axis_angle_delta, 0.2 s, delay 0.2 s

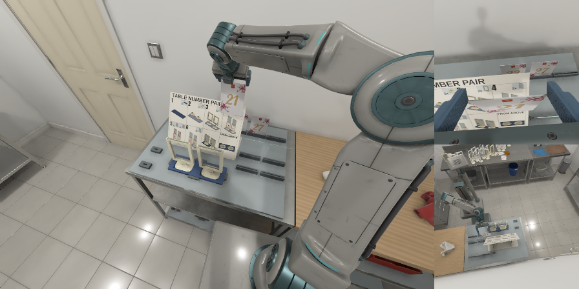R 585 256 446, 67 -4 -74, -6 -100 0, 100. Base. Camera -1 170 746, 64 16 -75, 25 -97 0

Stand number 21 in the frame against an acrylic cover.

position: -6.2 8.1 -2.2; rotation: 0.10 -0.79 0.61 0.7; gripper: 9.8
base: 0.0 0.0 0.0
